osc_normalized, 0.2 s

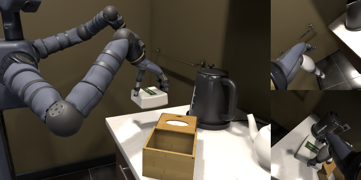R 517 -354 1065, 0 0 -100, 100 7 0, 92, tips 16 -7 125, 21 101 125, 4 100 125, -13 98 121, -28 96 106. L 573 -21 1151, 0 0 -100, -100 0 0, 96, tips 15 12 123, 21 -106 124, 4 -106 125, -13 -107 122, -28 -104 102. Camera 192 -1070 1328, 33 89 -31, 94 -35 0

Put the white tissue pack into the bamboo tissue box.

[-0.032, -0.190, 0.024, -0.003, -0.001, 0.179, -0.61, 0.000, 0.000, 0.000, 0.000, 0.000, 0.000, 0.000, 0.000, 0.000, 0.000, 0.000, 0.000, 0.000, 0.000, 0.000, 0.000, 0.000, 0.000, 0.000, 0.000, 0.000, -1.00, 0.000, 0.000, 0.000, 0.000, 0.000, 0.000, 0.000, 0.000, 0.000, 0.000, 0.000, 0.000, 0.000, 0.000, 0.000]
